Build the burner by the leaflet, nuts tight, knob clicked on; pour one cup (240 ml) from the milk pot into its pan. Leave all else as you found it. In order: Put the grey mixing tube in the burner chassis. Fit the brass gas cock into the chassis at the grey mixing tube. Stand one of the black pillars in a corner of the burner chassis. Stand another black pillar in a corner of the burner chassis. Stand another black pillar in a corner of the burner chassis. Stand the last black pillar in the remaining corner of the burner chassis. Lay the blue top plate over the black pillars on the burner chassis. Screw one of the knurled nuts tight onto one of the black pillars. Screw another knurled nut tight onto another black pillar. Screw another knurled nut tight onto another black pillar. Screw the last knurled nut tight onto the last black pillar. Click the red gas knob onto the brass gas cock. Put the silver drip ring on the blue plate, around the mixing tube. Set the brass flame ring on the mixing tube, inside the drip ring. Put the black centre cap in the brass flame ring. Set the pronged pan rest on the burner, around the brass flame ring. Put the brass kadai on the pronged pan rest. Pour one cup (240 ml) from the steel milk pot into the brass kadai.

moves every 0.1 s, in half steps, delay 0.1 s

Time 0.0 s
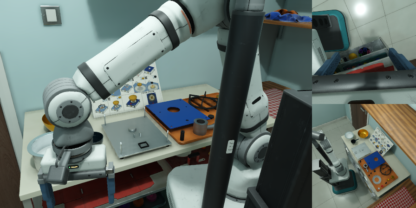C525 R462597337499600500401499485110e537499375

hold
B498500499
B491500495
B482500489
B473501481
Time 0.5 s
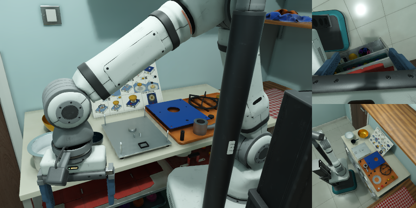C525 R462597335499600499401499485110e537499374

B466501474
R499500502 B458502468
B452502464
B449503461
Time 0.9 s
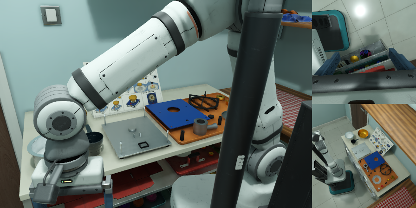C525 R462597326499600499401499490110e539499363

B448503460
B448504461
B450505465
B454505468
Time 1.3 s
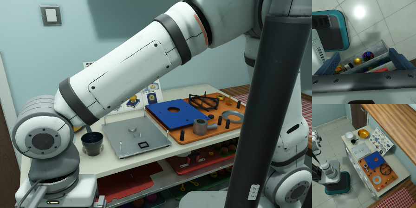C525 R461597316499600500400499499110e541499345

B459506475
B466507485
R501500498 B474507494
B483508504
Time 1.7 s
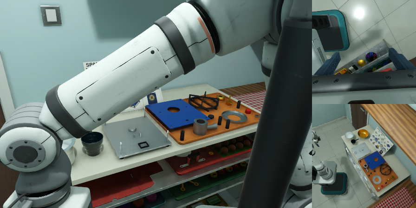C525 R460597311499600500400499509110e542499331

B493509508
B504509501
B516508484
R499500504 B529506456
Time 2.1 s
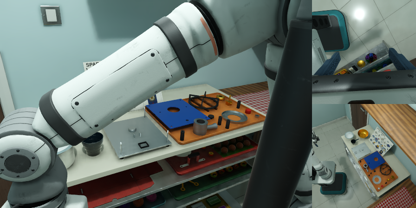C525 R460597308499600500400499507110e542499328

B539504430
R501500509 B547502407
R499500502 B552500392
B554498382
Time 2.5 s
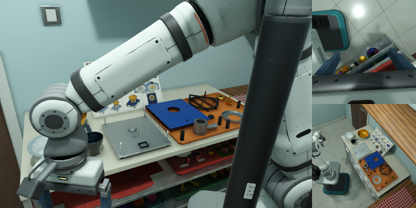C525 R462598335499600500401499515110e544499345

R502498505 B551499382
R498502499500502500500 B544499388
B536497398
B524498416
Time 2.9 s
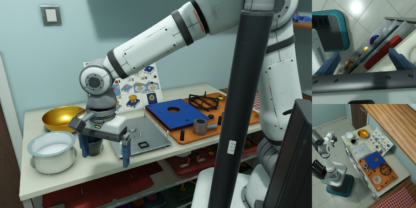C525 R468598377499600500406499534110e552499372

R496502494 B512497441
R498500493 B505495473
R503498492500498500500 B503494497
R499500496 B507494517
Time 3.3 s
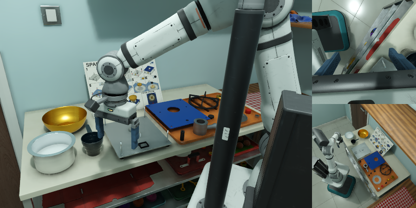C525 R472597394499600500410499544110e555499382

B511494538
R500498500 B513495562
B515495582
R498500495 B517496598
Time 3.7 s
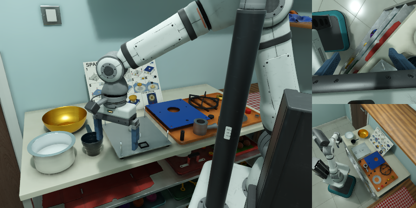C525 R471597390499600499408499538110e556499384

B519495611
R501500498500498500500 B519494622
R501500496 B520495632
B520495638
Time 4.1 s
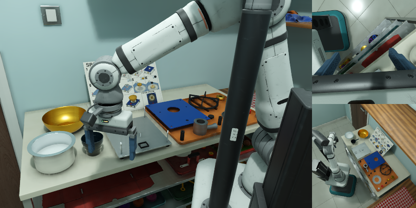C525 R470597376499600499402499521110e554499384

B519493636
B519493631
B518493621
B515489606
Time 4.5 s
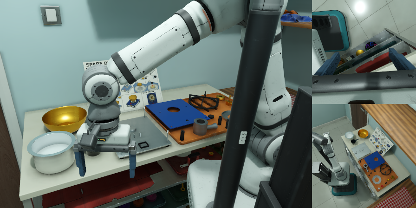C525 R471597357500600499400500500110e552499383

B513489591
B512489575
R499502504 B507486553
R504498501
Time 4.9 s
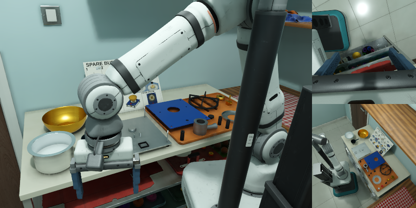C525 R475597343500600499401500485110e551499381

R499500504500502500500
hold
R499500502
hold
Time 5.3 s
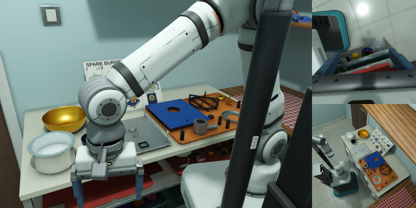C525 R476597339500600499402499482110e551499379

hold
hold
hold
hold
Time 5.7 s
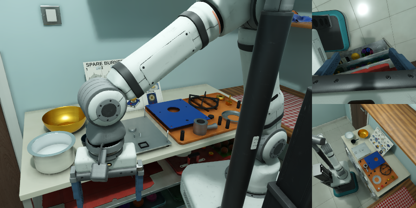C525 R476597338500600499402500482110e550499379

hold
R504502514500498500476 B500500500
R508504532500496500500
R516510561500494500500
R522512588500490500500
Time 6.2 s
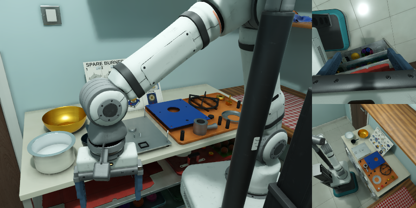C525 R477598340500600499402500480098e551499379

R526516607500488500500
R527518609500486500500
R529518614500486500500
R531518615500486500500
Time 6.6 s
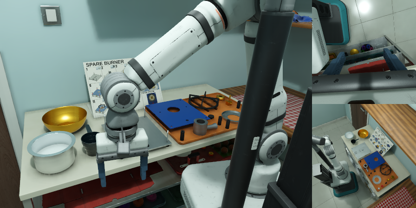C525 R482601360500600499404499473086e558496387

R534518612502488501500
R537518611503488499500
R537518611503486499500
R540520610501486498500
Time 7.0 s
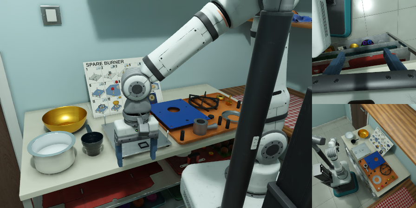C525 R488605383500600499407499464086e565494394

R542520608500486500500
R547518608502486501500
R549518607502486501500
R550518605503486499500
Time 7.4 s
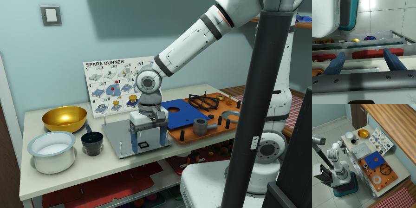C525 R497609405500600499411499455086e570493397

R552520604501486498500
R555518602502486501500
R559518602502486501500
R562518601503486499500
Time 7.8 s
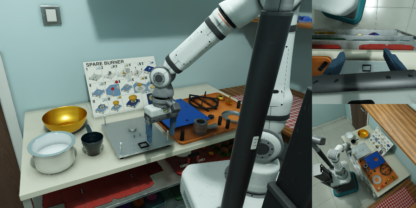C525 R507613426500600499415499447086e572493400

R565520597501484498500
R568520596503484499500
R570518595502486501500
R573518592502486501500
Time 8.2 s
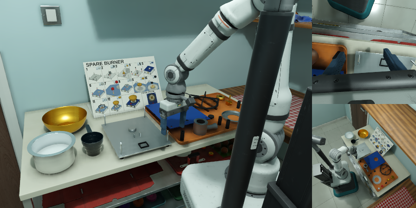C525 R520617446500600499422499438086e572494404

R576518591501486498500
R577520587501486498500
R580518586503486499500
R581518582503486499500
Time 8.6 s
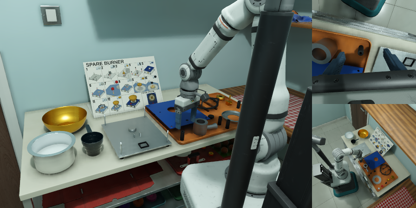C525 R536621464500600499428499431086e571495411

R578516574503488499500
R568514565501490498500
R557512550501492498500
R542508536501494498500
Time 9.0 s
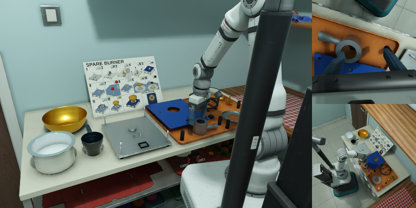C525 R551624479500600499434499425086e572496420

R524504521502496501500
hold
hold
hold
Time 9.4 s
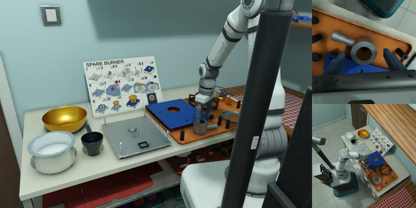C525 R557625484499600500437500423086e574497424

hold
R496510505
R493522508
R493538508
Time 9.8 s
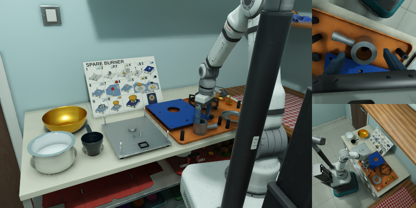C525 R557626484500600500437500423086e573497425

R496546505
R497542501
R498528499
R500512500
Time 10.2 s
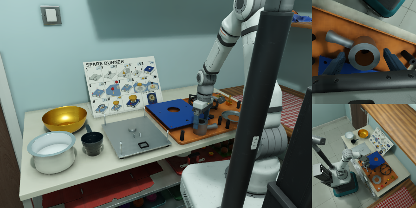C525 R556634485500600500436500423086e571500432

R501504498
hold
hold
hold
R500500500500500500492
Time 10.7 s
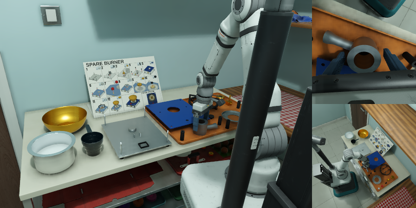C525 R556636485500600500436500423086e571501434

hold
hold
R500498500500500500492
R500498500500500500492
R500500500500500500492
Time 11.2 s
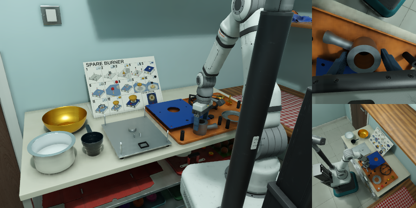C525 R556636485500600500436500423073e571501434

R500500500500500500492
R500500500500500500492
hold
R500500500500500500492
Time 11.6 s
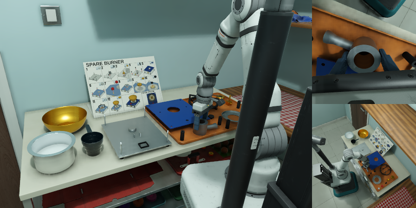C525 R556636485500600500436500423066e571501434

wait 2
R500486500
R500464500
R499430502
R496402501500502500500
R476398502501514498500
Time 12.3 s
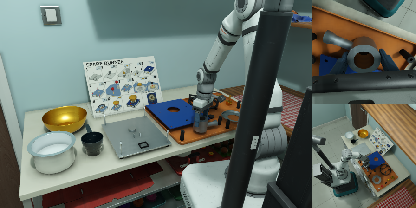C525 R556629485500600500436500423066e572499428

R451412502501530498500
R427448504500544500500
R415476506500550500500
R411496505500554500500
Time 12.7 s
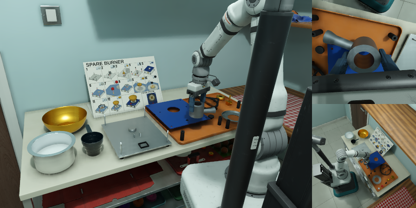C525 R547612485500600500423500436066e573496417

R409500504500554500500
R409500504500554500500
R409498504500554500500
R409498504500556500500
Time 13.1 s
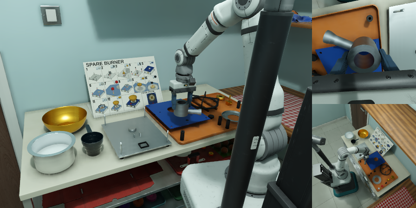C525 R529612486500600500405500468066e566497422

R409498504502556501500
R409500504502554501500
R409500504500554500500
R409498504500554500500
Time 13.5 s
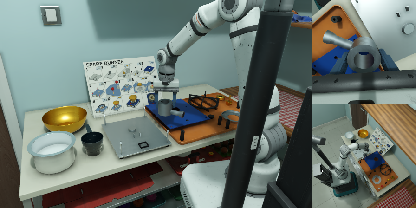C525 R510612487500600500400500506066e557501426

R409498504500554500500
R409504504502554501500
R414518503502552501500
R435550503500540500500
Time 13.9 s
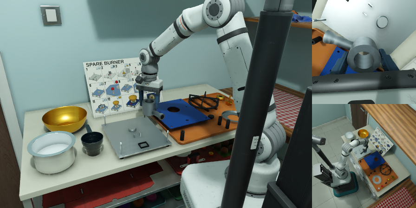C525 R492612487500600500410500543066e547505431

R461576501500526500500
R483574500500512500500
R496550501
R500520500
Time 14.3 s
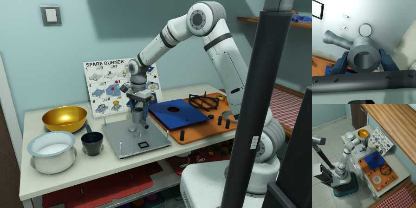C525 R482625488501600500421501561066e537513436

R503506499
hold
R503496499
hold
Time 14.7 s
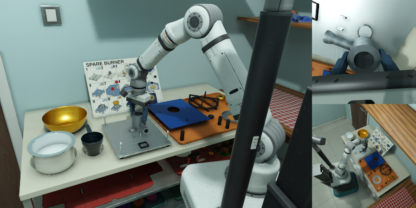C525 R482628488500600500421500561066e536514437

hold
hold
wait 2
R488498487
R473502475500498500500
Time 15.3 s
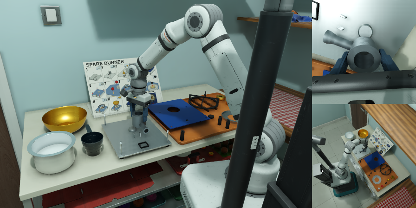C525 R482628488500600500421500561066e536514437

R462504470
R465504473499496502500
R480508484
R495514496
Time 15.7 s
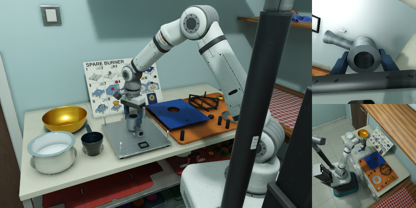C525 R475629482500600500419500559066e533515436

R502520501
R502530501
R502532501
hold
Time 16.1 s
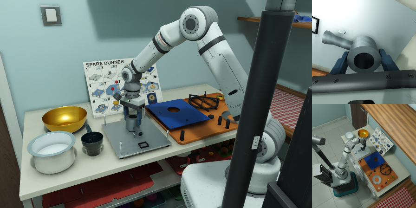C525 R475631483500600500419500559066e532515436

R499514497502500501500
R500512500
hold
R500510500
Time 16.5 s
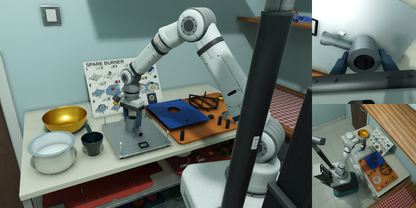C525 R475632482501600499420501560065e531516437

R500504500
R499502502
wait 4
R500502500
hold
hold
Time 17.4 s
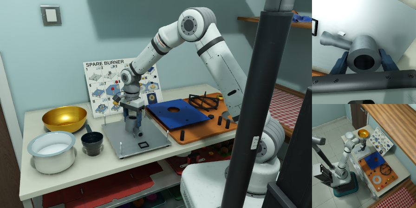C525 R475632482501600499420501560065e531516436

R502502501
hold
R501502503
hold
R499502502
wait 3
R499502504
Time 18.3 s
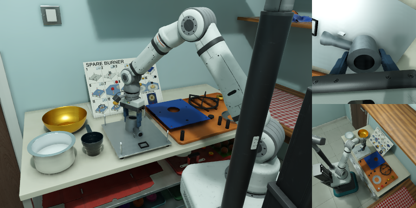C525 R475632482501600499420501560065e531516436

hold
R497502501
hold
R496502499
hold
R499502497
hold
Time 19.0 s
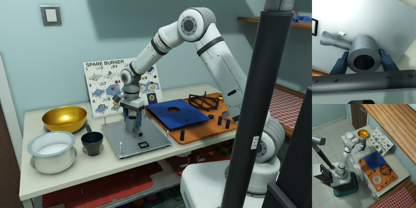C525 R475632482501600500420501560065e531516436

R501502498
R503502499
R502502501
hold
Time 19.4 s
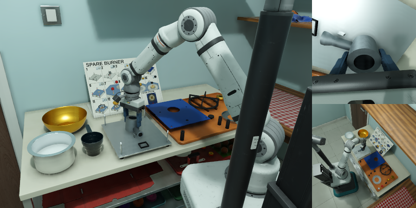C525 R475632482501600499420501560065e531516436

R501502503
R499502502
R499502504
hold
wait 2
